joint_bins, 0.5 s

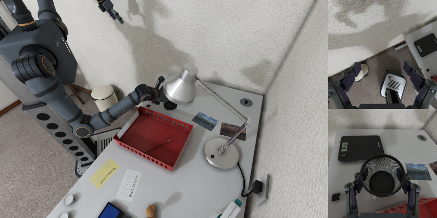R joints 6 14 107 33 -66 149, 597 -194 117, 69 33 -65, 53 -84 13, 77. L joints 19 125 130 107 -69 -123, 424 345 402, 41 15 -90, 34 -94 0, 106. Torso joints 657. Camera 403 -836 734, 15 67 -73, 95 -29 -7

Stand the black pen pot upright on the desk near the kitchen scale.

117 122 110 137 159 125 170 128 128 128 128 128 128 255 128
